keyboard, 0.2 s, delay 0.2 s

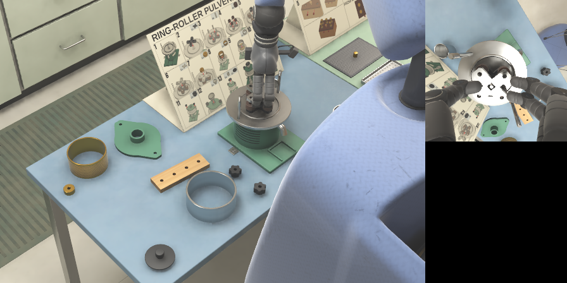R 145 1193 1353, -1 100 -1, 0 -1 -100, 49, tips 0 -38 162, 15 35 161, -15 31 160. Base. Camera 1360, 1 71 70, 100 -1 0

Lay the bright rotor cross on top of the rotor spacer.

> f3 x15
